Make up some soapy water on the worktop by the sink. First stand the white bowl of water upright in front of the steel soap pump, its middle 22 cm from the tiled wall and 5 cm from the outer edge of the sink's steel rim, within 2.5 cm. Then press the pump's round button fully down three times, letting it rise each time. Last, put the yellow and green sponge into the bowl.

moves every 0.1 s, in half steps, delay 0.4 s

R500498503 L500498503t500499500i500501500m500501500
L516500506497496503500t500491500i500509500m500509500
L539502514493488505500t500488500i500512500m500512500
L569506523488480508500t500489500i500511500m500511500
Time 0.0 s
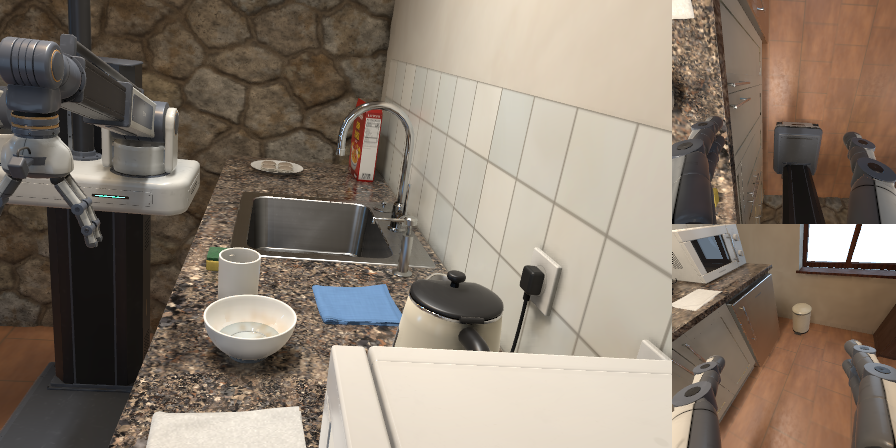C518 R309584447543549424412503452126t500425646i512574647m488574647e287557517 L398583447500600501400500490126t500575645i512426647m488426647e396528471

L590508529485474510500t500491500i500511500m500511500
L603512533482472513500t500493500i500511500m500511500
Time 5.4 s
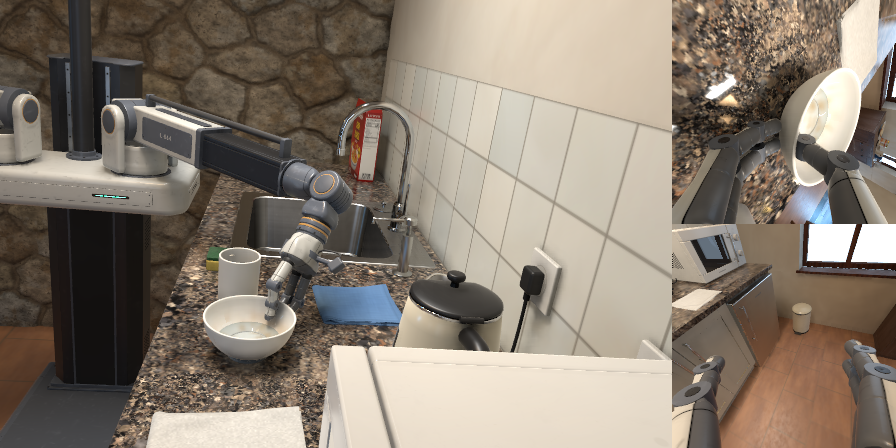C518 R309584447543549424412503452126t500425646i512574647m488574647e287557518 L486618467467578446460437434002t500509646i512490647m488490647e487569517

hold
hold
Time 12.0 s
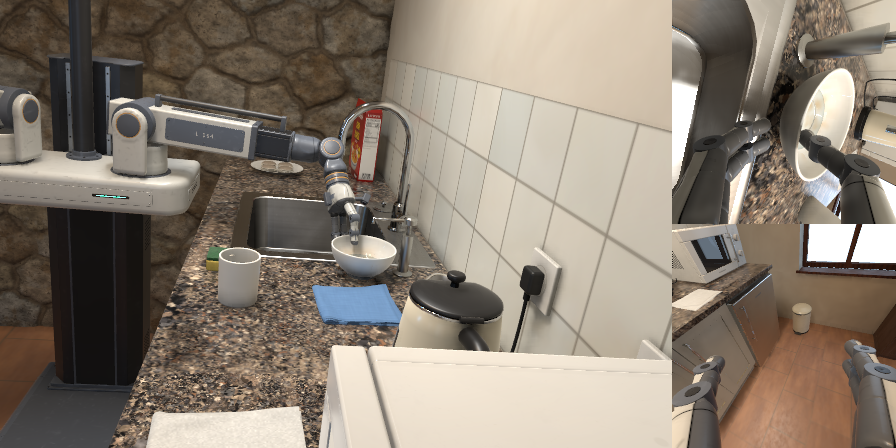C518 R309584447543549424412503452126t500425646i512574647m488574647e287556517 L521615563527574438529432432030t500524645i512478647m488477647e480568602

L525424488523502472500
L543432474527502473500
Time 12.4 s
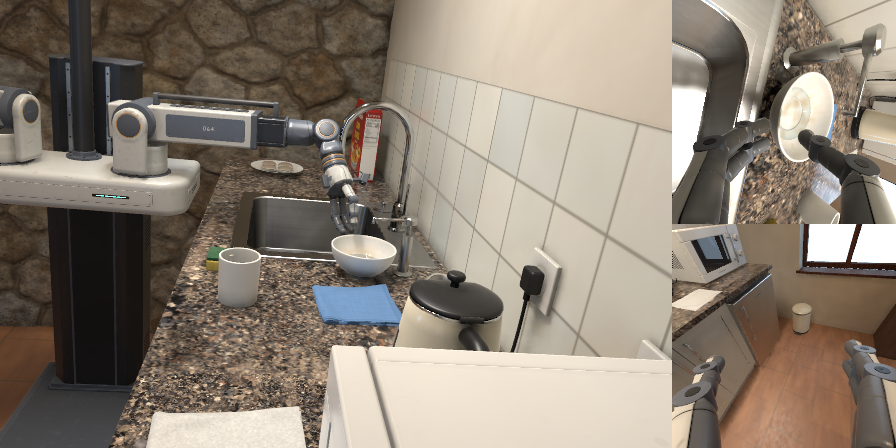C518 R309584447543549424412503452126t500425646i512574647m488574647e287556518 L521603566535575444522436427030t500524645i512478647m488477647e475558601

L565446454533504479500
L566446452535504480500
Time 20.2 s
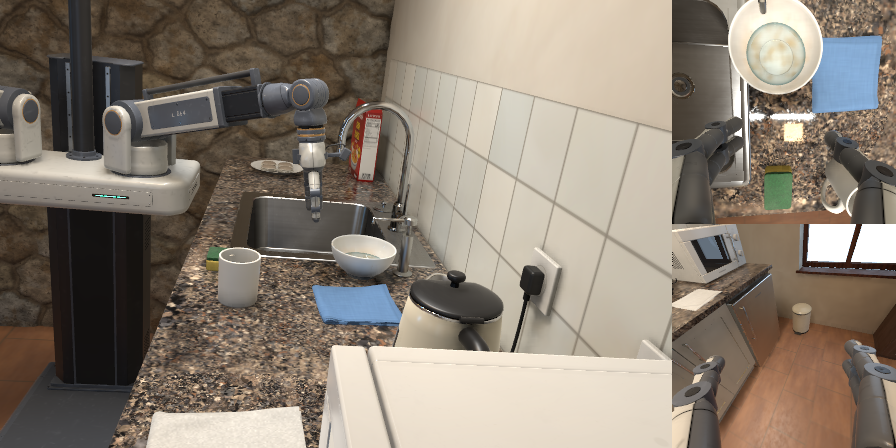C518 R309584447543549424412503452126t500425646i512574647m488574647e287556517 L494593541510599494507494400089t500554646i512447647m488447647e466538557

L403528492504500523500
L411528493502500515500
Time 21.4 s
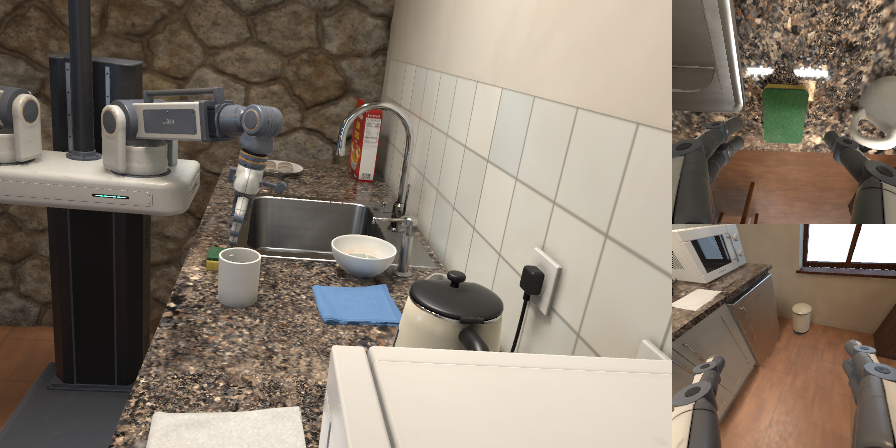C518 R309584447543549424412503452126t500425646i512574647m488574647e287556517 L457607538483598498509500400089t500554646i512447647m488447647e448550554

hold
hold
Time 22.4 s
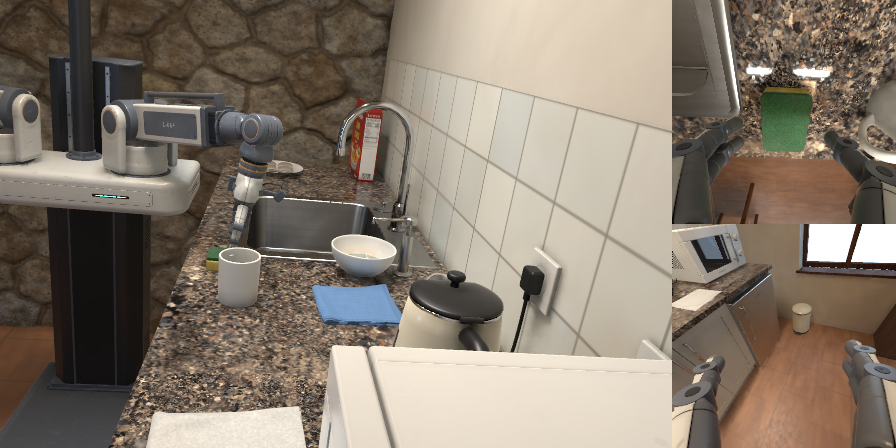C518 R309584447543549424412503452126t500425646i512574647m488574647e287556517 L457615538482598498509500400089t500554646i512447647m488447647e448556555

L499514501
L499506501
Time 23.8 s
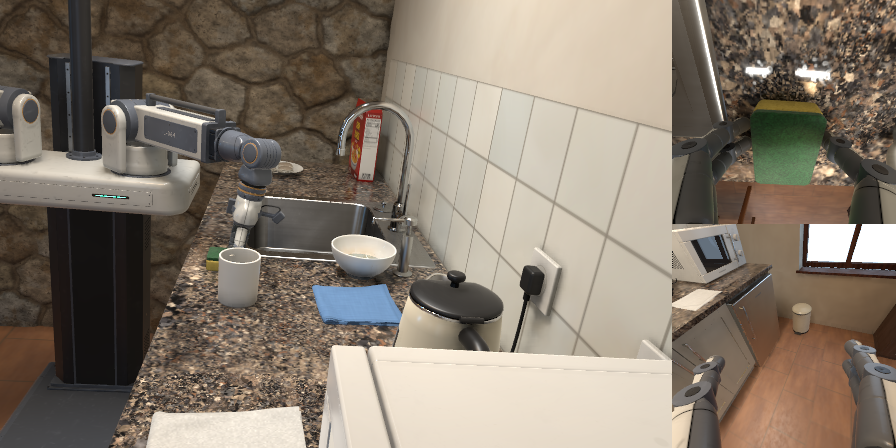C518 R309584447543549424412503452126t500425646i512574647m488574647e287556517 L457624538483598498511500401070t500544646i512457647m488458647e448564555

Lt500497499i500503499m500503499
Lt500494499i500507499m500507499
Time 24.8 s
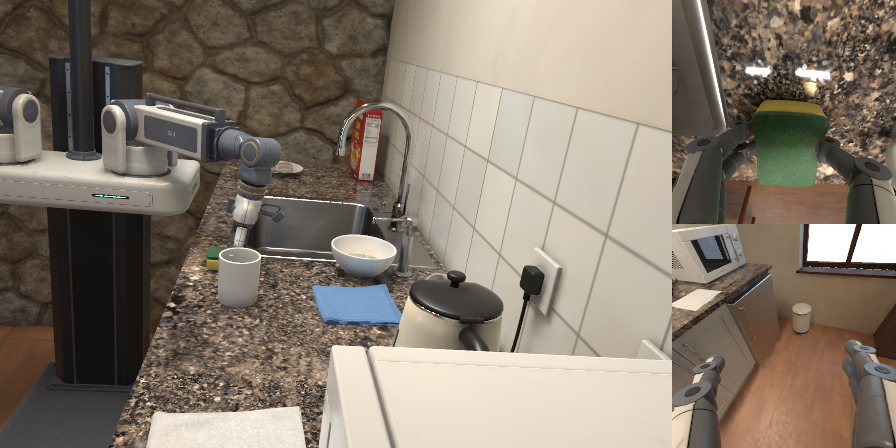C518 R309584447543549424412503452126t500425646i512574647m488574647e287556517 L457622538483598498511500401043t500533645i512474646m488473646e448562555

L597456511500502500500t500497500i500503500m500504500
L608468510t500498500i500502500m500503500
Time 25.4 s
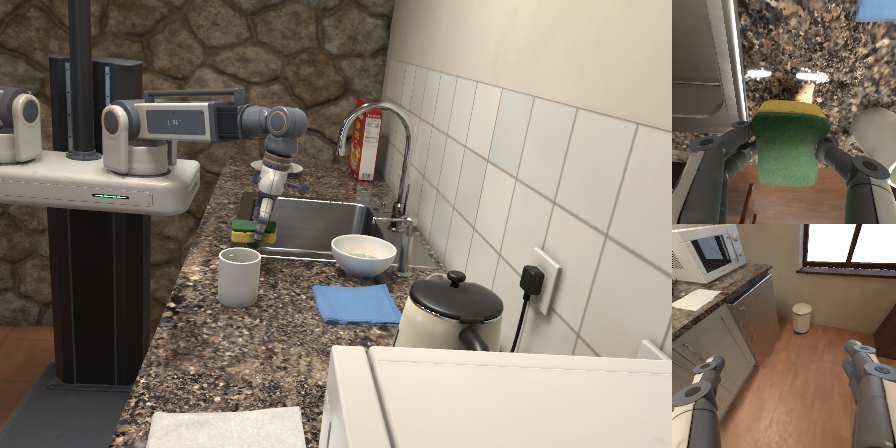C518 R309584447543549424412503452126t500425646i512574647m488574647e287556517 L475605540483598498510500400042t500533645i512475647m488474647e464549555

L605488513m500503499
L597496511500502500500t500497499i500503499
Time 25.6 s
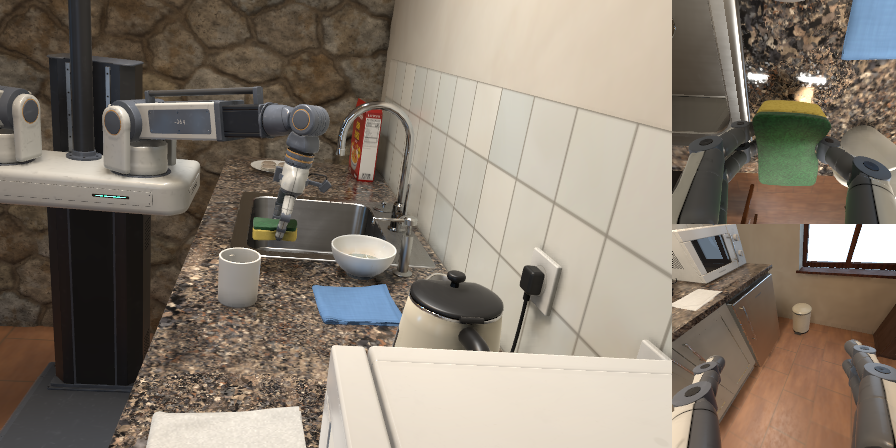C518 R309584447543549424412503452126t500425646i512574647m488574647e287556517 L486603541482598498510500400043t500534645i512474647m488474647e475547555

L580504508
L564508507
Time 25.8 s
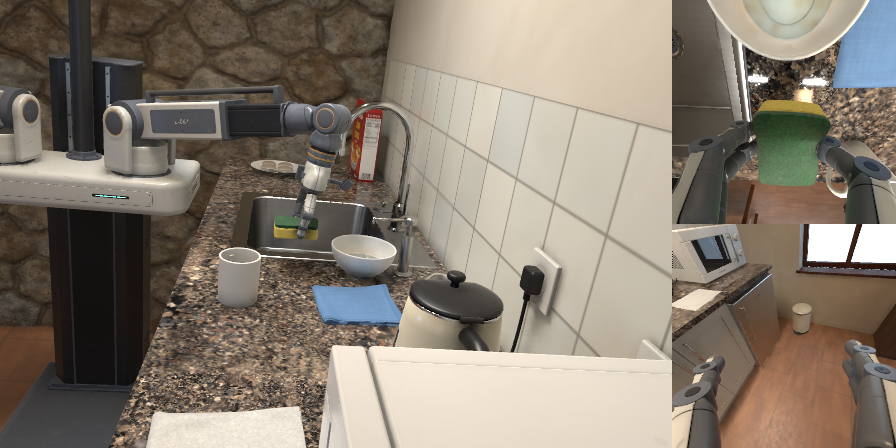C518 R309584447543549424412503452126t500425646i512574647m488574647e287556517 L495602542482598498510500400045t500535646i512473647m488473647e481546555

L541508506t500492499i500505499m500506499
Lt500488498i500508498m500509498
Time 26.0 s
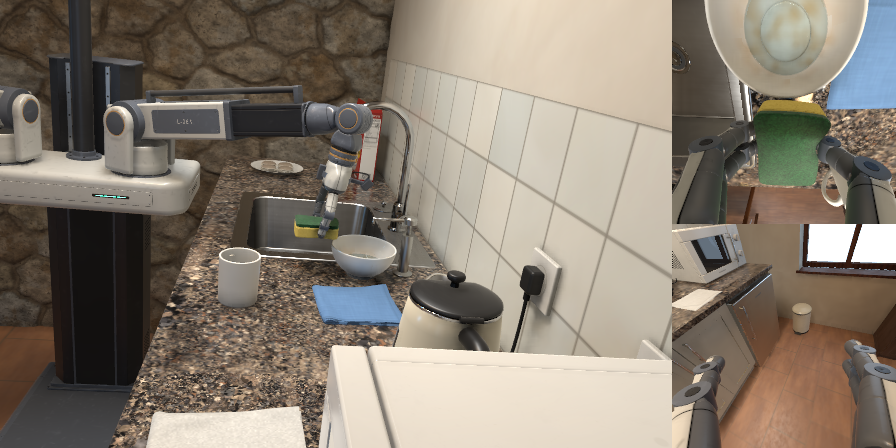C518 R309584447543549424412503452126t500425646i512574647m488574647e287556517 L506601543481598498510500400045t500535646i512473647m488473647e492544555

L501498501t500486498i500510498m500511498
Lt500489498i500509498m500509498
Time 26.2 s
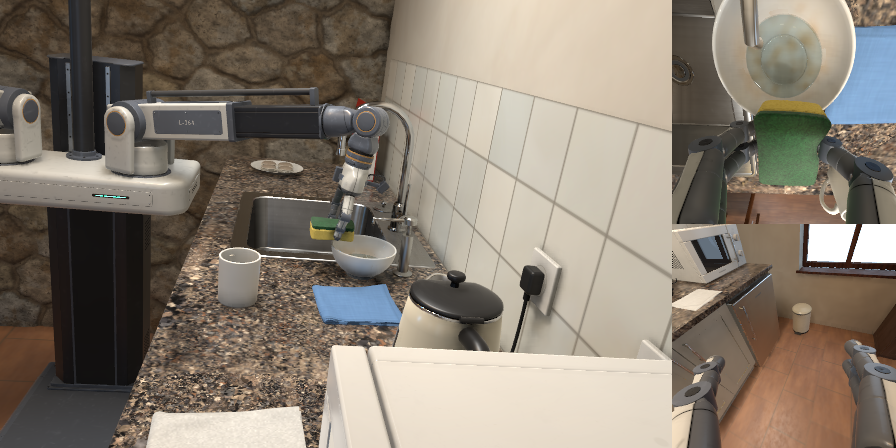C518 R309584447543549424412503452126t500425646i512574647m488574647e287556517 L514602544481598498509500400047t500537646i512473647m488473647e500545555

Lt500493499i500505499m500506499
Lt500495499
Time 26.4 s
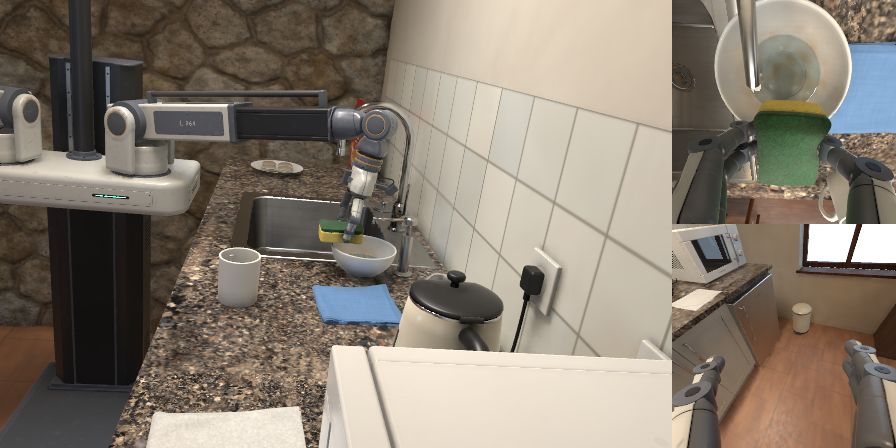C518 R309584447543549424412503452126t500425646i512574647m488574647e287556517 L518603544481598498509500400046t500536645i512473647m488473647e505546555

Lt500497500i500503499m500504499
Li500502499m500503499
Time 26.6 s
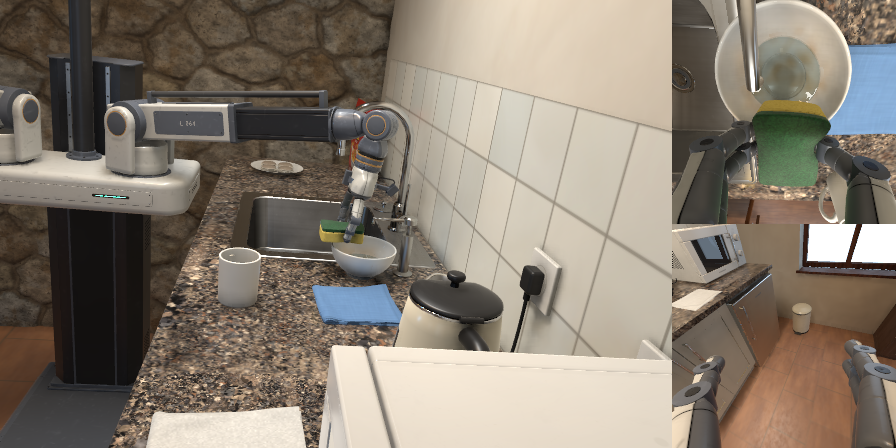C518 R309584447543549424412503452126t500425646i512574647m488574647e287556517 L518603544481598498509500400039t500532645i512476647m488476647e506546555

Lt500497500
Lt500497500
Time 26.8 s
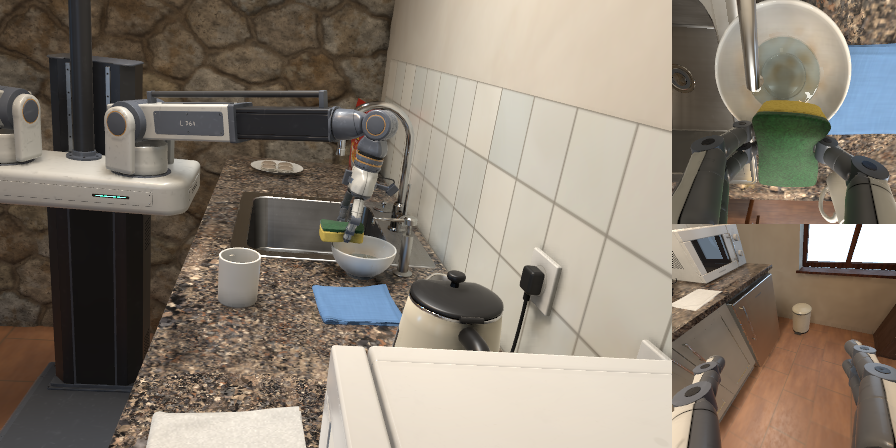C518 R309584447543549424412503452126t500425646i512574647m488574647e287556517 L517603544481598498509500400039t500532645i512476647m488476647e505546555

Li500503500m500503500
hold
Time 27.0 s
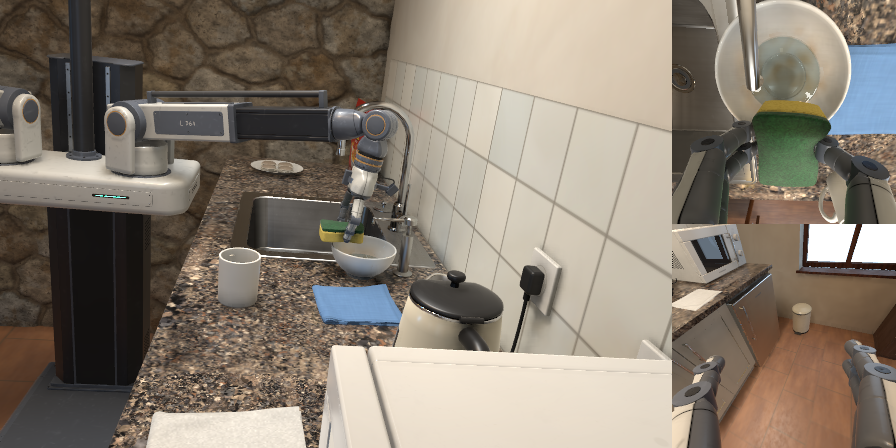C518 R309584447543549424412503452126t500425646i512574647m488574647e287556517 L517603544481598498509500400040t500533645i512476647m488476647e505546555

Lt500496499
Li500503499m500504499
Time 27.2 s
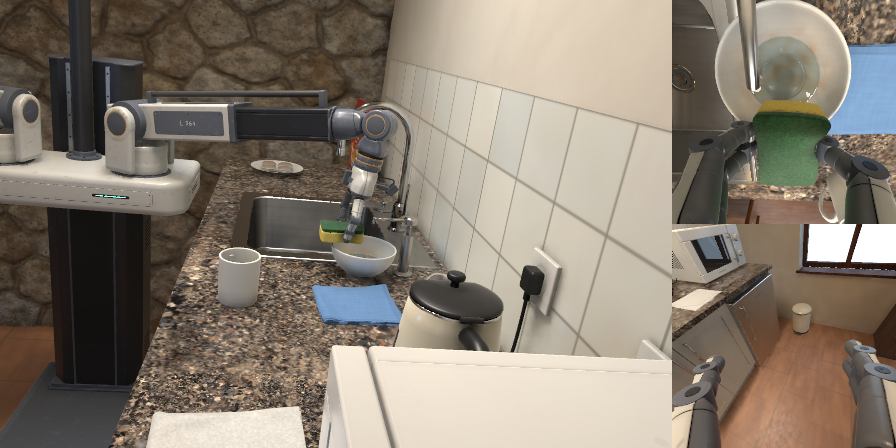C518 R309584447543549424412503452126t500425646i512574647m488574647e287556517 L517603544482598498509500400042t500534646i512474647m488474647e505546555

L511500502t500496499
L533508503
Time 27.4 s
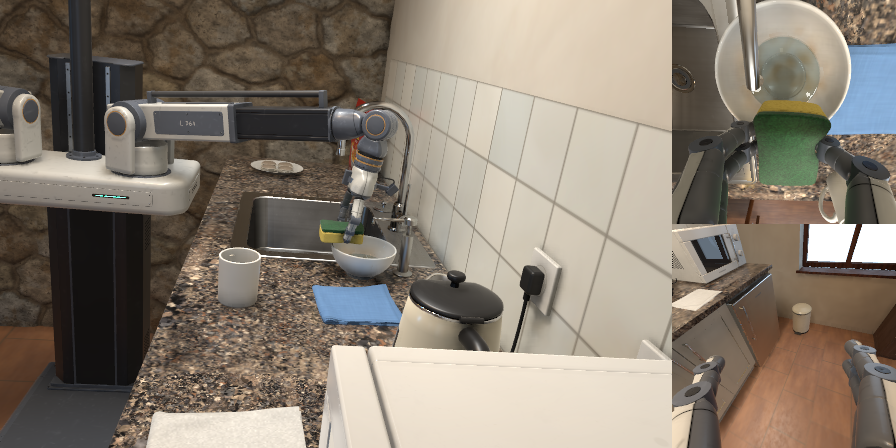C518 R309584447543549424412503452126t500425646i512574647m488574647e287556517 L517603544482598498509500400044t500535646i512474647m488473647e505546555

L544514505500500494500
L544518505501500487500
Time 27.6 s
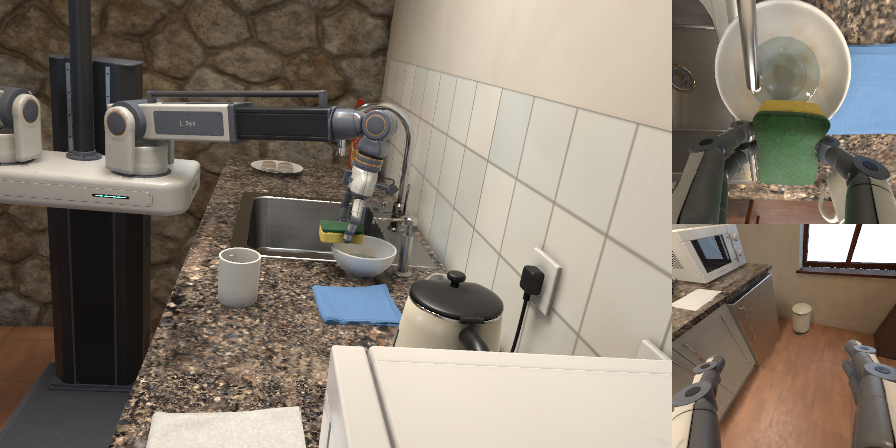C518 R309584447543549424412503452126t500425646i512574647m488574647e287556517 L517603544482598498509500400045t500535646i512473647m488473648e505546555

L533524503502500477500
L524530503504500469500
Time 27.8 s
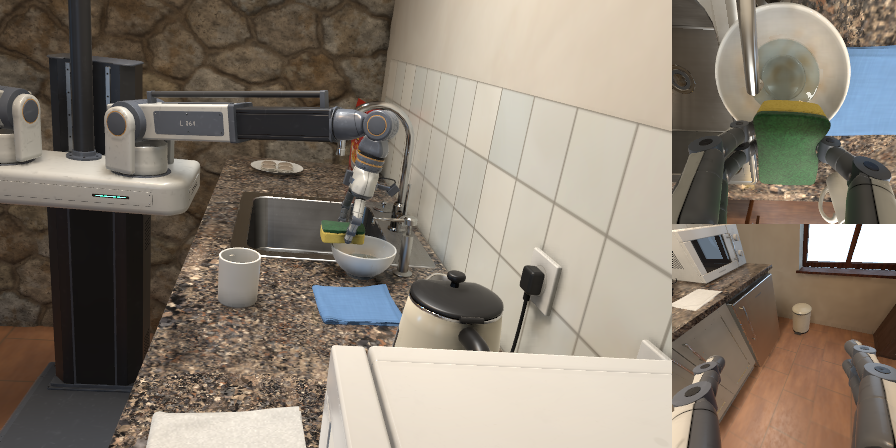C518 R309584447543549424412503452126t500425646i512574647m488574647e287556517 L520604545481598498509500400045t500535646i512473647m488473647e508546555

L514530502504500463500
L504524501503500459500
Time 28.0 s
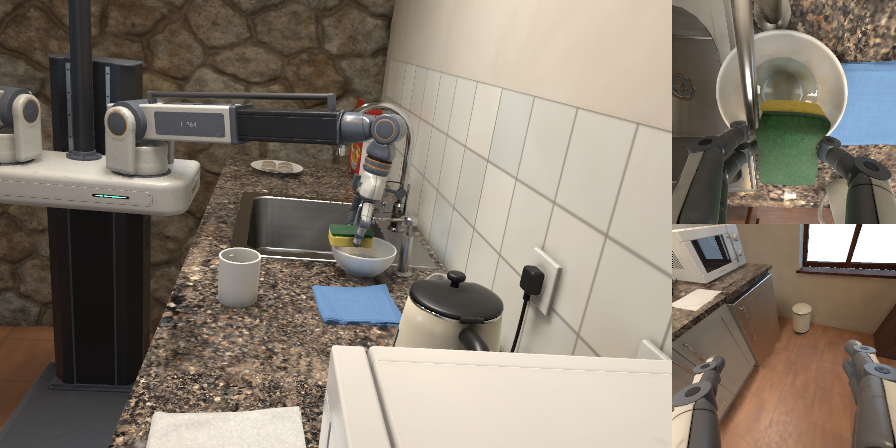C518 R309584447543549424412503452126t500425646i512574647m488574647e287556517 L524605545484599498509500400045t500536646i512473647m488473647e510547555

L499518501501500463500
L496510502502500474500
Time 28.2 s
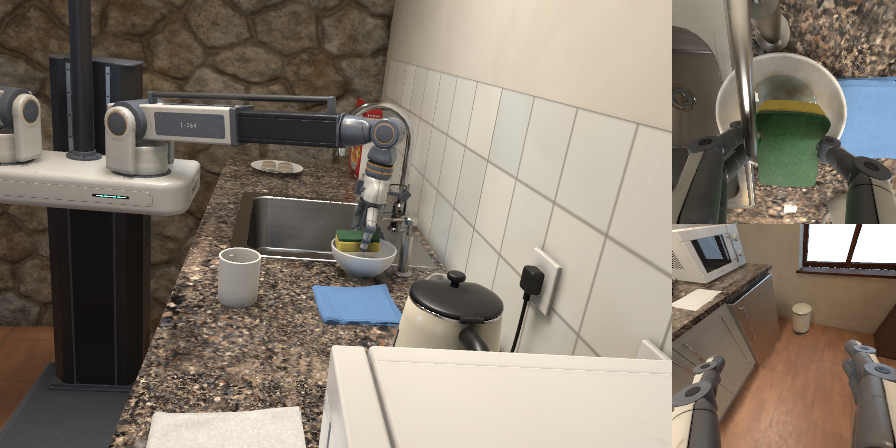C518 R309584447543549424412503452126t500425646i512574647m488574647e287556517 L528609545495600500509500400045t500535646i512473647m488473647e508550555

L497504500501500487500
L499500499500500494500
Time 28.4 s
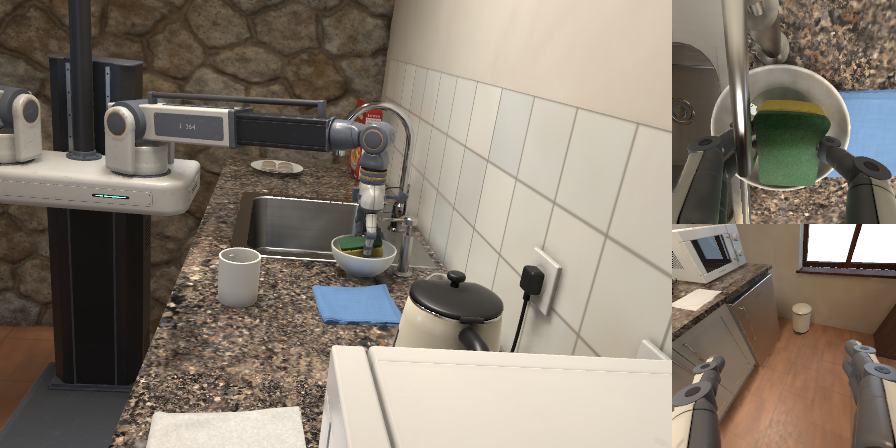C518 R309584447543549424412503452126t500425646i512574647m488574647e287556517 L529612545505600501509500400045t500536646i512473647m488473647e505551555

hold
L499498501
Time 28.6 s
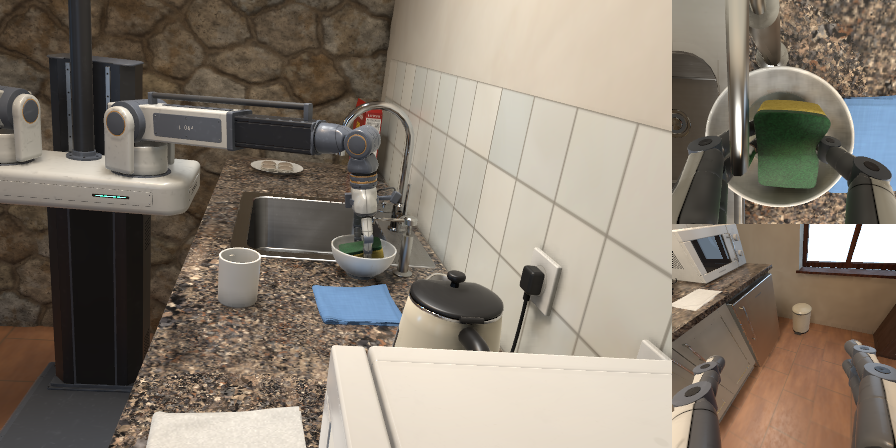C518 R309584447543549424412503452126t500425646i512574647m488574647e287556517 L529614546518598502509500400045t500535646i512473647m488473647e495555555

hold
hold
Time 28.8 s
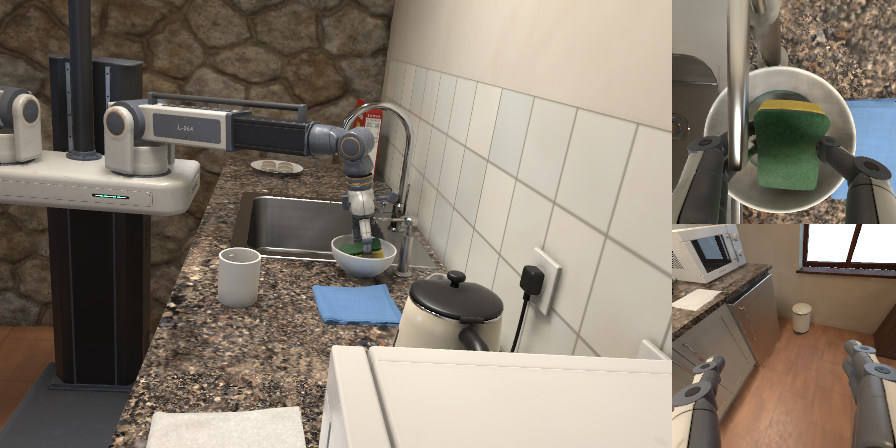C518 R309584447543549424412503452126t500425646i512574647m488574647e287556517 L529614545520598502509500400045t500535646i512473647m488473647e494555555

hold
L499496501t500497500i500502500m500502500
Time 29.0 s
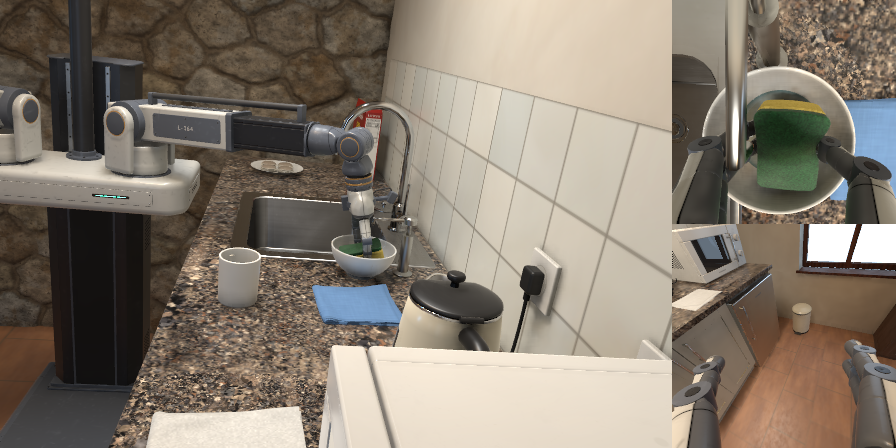C518 R309584447543549424412503452126t500425646i512574647m488574647e287556517 L529614545521598502509500400045t500535646i512473647m488473647e494555555

L499494501t500502500i500494500m500494500
L499490501t500507500i500486500m500486500
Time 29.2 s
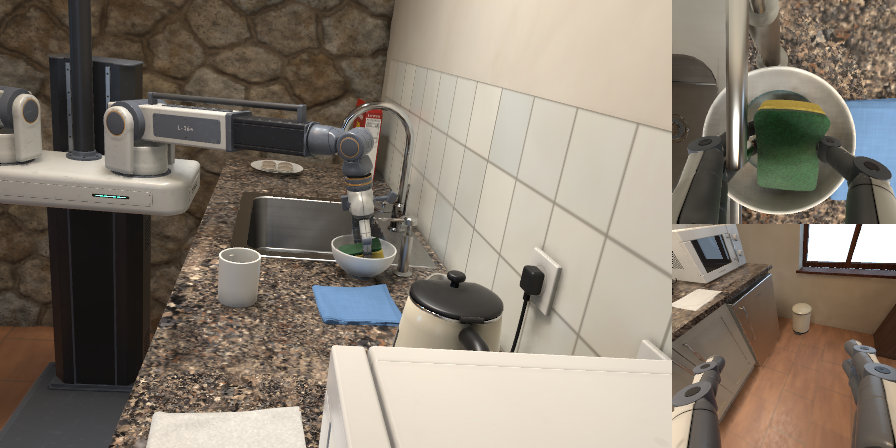C518 R309584447543549424412503452126t500425646i512574647m488574647e287556517 L529614545521598502509500400045t500535646i512473647m488473647e494555555

L496484502t500508499i500486499m500486499
L493472502t500506500i500488499m500488499
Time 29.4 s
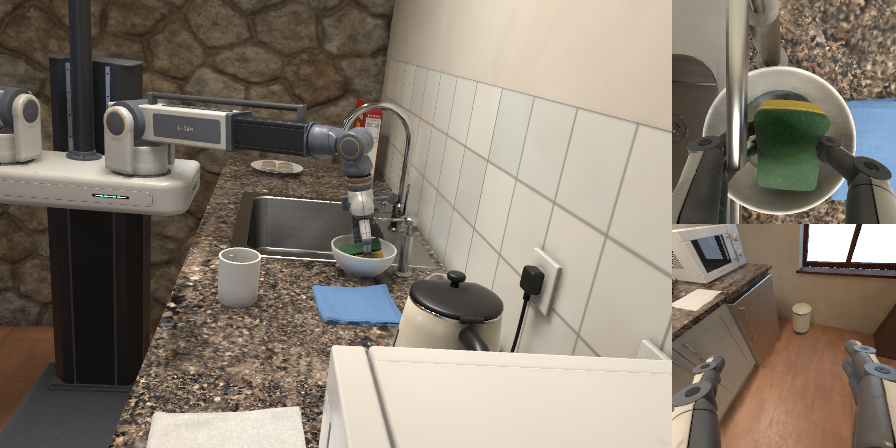C518 R309584447543549424412503452126t500425646i512574647m488574647e287556517 L529614545521598502509500400045t500535646i512473647m488473647e494555555

L489460500t500504500i500493499m500493499
L477442498t500501500i500498500m500497500
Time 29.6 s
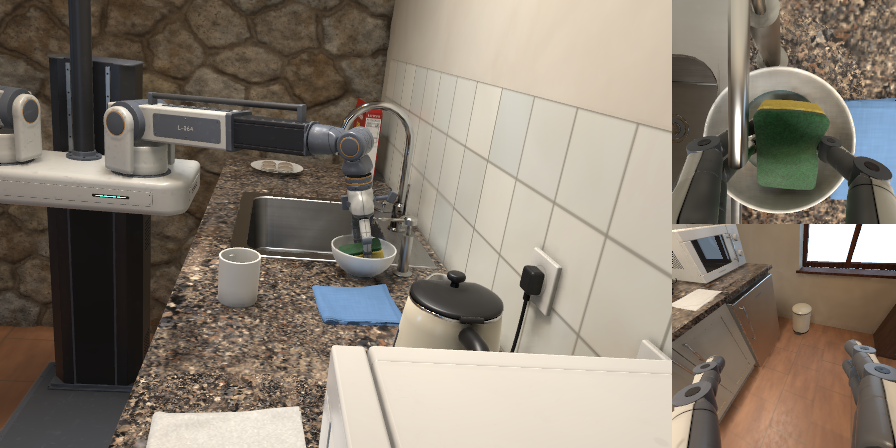C518 R309584447543549424412503452126t500425646i512574647m488574647e287556517 L529614545521598502509500400051t500538646i512469648m488469648e494555555

L465428497m500500499
L452414496i500501500m500501500
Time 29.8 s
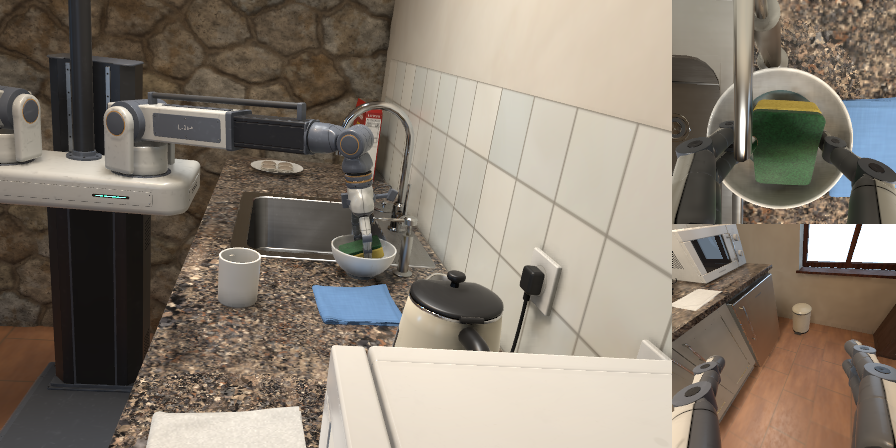C518 R309584447543549424412503452126t500425646i512574647m488574647e287556517 L529612545521598502509500400065t500543646i512460647m488461647e494554555

L446410496
L445416498
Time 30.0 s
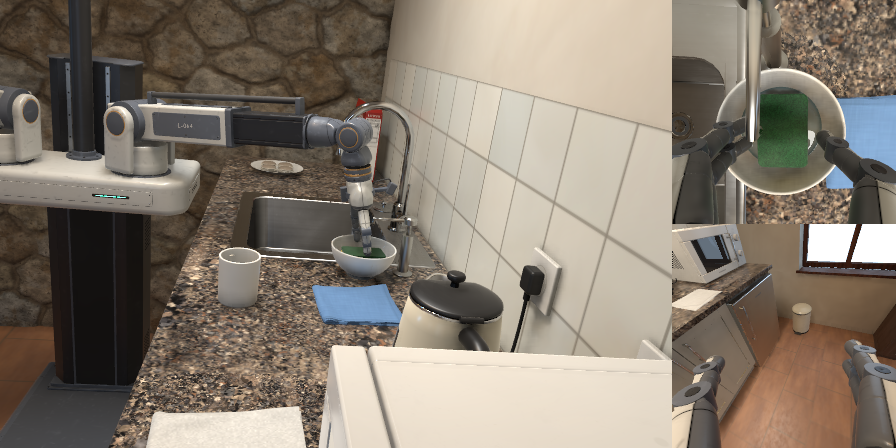C518 R309584447543549424412503452126t500425646i512574647m488574647e287556517 L528608545521598502509500400071t500545646i512456647m488456647e493551555

L449428496
L462446497
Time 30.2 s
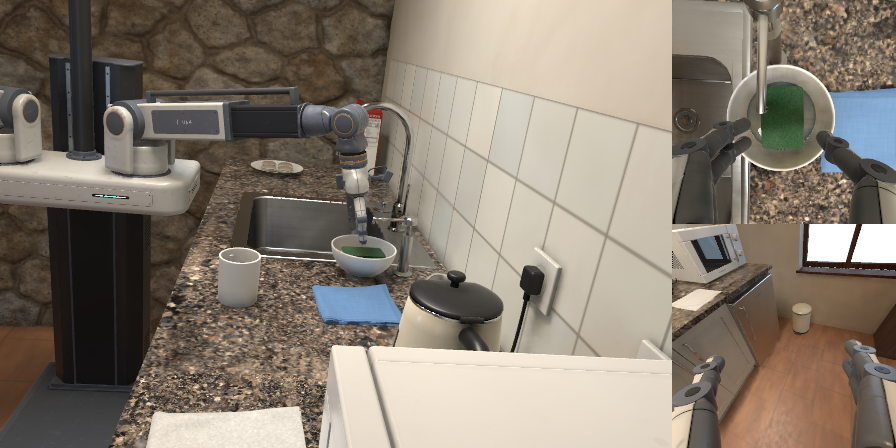C518 R309584447543549424412503452126t500425646i512574647m488574647e287556517 L523598545521598501509500400071t500544646i512457647m488457646e487542555

L474464498
L486480501
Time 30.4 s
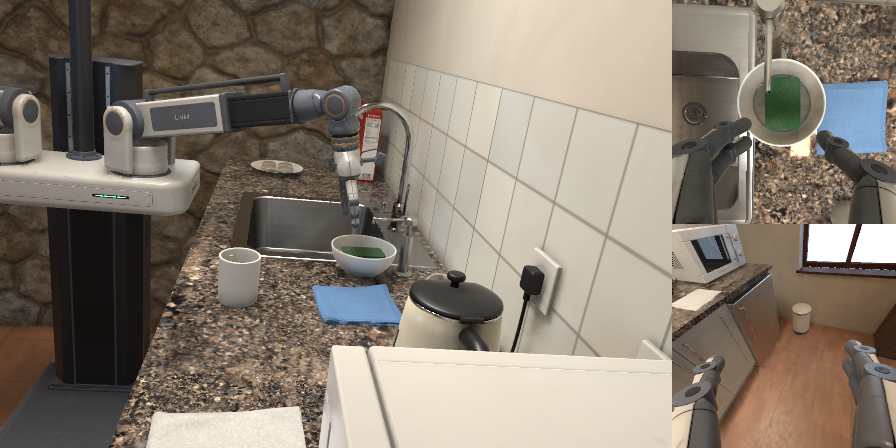C518 R309584447543549424412503452126t500425646i512574647m488574647e287556517 L519591544521598501509500400070t500544646i512457647m488457647e485538555

hold
hold
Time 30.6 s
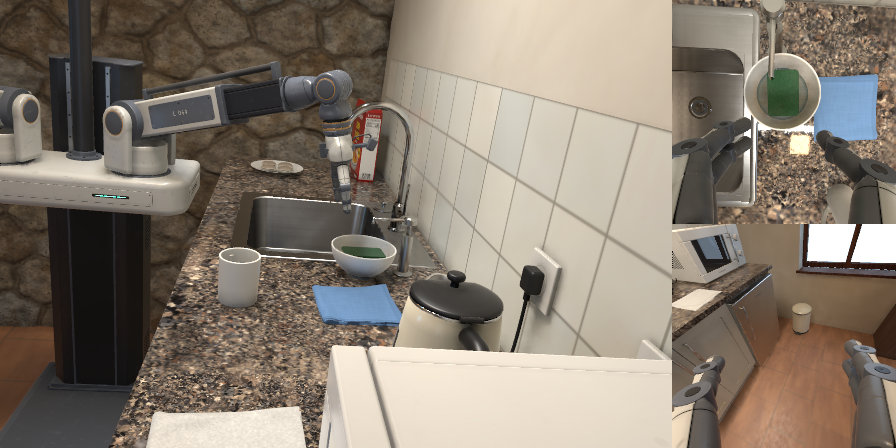C518 R309584447543549424412503452126t500425646i512574647m488574647e287556517 L514584544521598501509500400070t500544646i512457647m488457647e480532555

hold
hold
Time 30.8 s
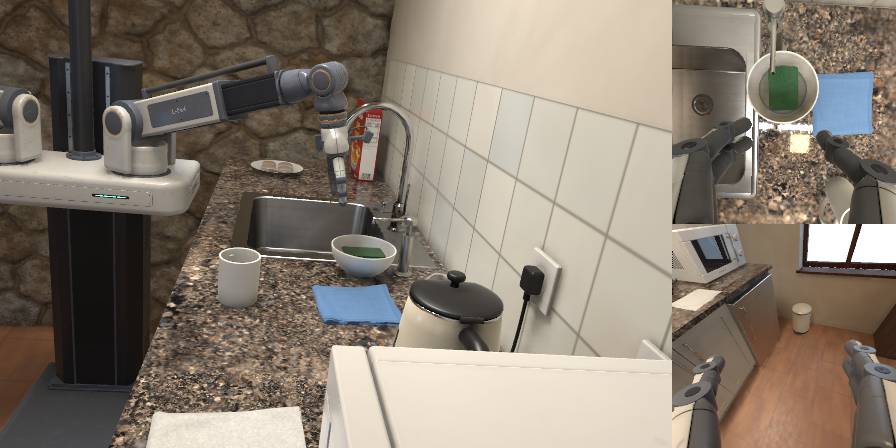C518 R309584447543549424412503452126t500425646i512574647m488574647e287556517 L511581544521598502509500400070t500544646i512457647m488457647e478529554

hold
hold
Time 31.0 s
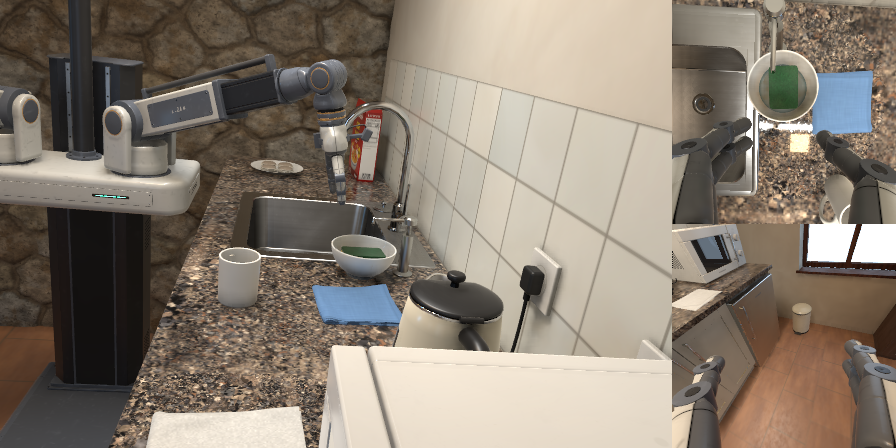C518 R309584447543549424412503452126t500425646i512574647m488574647e287556517 L511581544521598502509500400070t500544646i512457647m488457647e477529554

hold
hold
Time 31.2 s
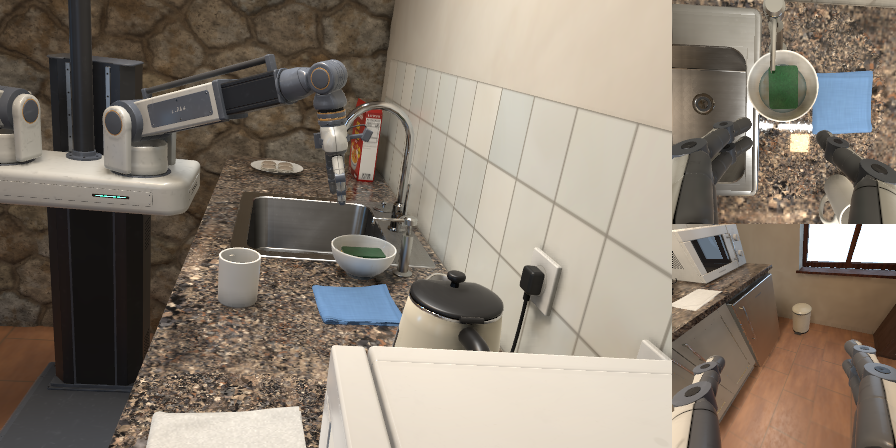C518 R309584447543549424412503452126t500425646i512574647m488574647e287556517 L511581544521598502509500400070t500544646i512457647m488457647e477529554

hold
hold
